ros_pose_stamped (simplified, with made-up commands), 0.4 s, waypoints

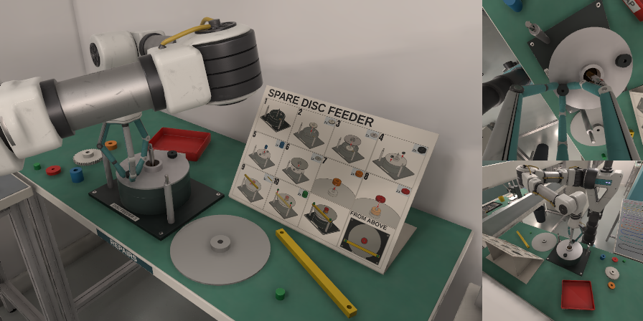R 414 -60 103, -1 0 -100, 54 -84 0, 19, tips 0 -16 199, 14 9 199, -14 8 199. Base. Camera -64 -774 627, 67 54 -51, 62 -78 0
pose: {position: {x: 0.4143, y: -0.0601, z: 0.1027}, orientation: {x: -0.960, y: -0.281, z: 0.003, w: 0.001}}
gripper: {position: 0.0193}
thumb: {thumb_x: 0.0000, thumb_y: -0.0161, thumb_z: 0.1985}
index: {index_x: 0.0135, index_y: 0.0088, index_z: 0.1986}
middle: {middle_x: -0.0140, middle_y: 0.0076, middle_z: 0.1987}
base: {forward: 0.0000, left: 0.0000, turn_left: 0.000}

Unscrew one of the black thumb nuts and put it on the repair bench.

pose: {position: {x: 0.4146, y: -0.0605, z: 0.1028}, orientation: {x: -0.687, y: -0.726, z: 0.000, w: 0.002}}
gripper: {position: 0.0042}
thumb: {thumb_x: 0.0000, thumb_y: -0.0035, thumb_z: 0.1945}
index: {index_x: -0.0033, index_y: -0.0022, index_z: 0.1916}
middle: {middle_x: 0.0055, middle_y: 0.0009, middle_z: 0.1917}
base: {forward: 0.0000, left: -0.0001, turn_left: 0.000}
